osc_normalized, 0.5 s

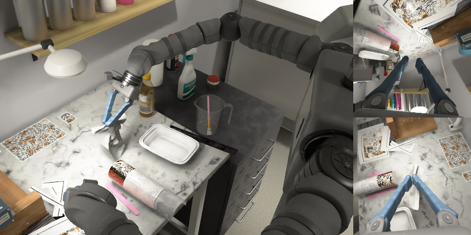R 706 -20 216, 26 56 -78, 91 -42 0, 1. L 581 319 287, 47 -53 -71, 86 45 24, 22. Camera 201 778 1047, 23 -72 -65, -93 -35 6

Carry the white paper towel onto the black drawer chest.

[-0.035, -0.036, 0.154, 0.069, -0.045, -0.161, 1.00, 0.000, 0.000, 0.000, 0.000, 0.000, 0.000, 0.64]
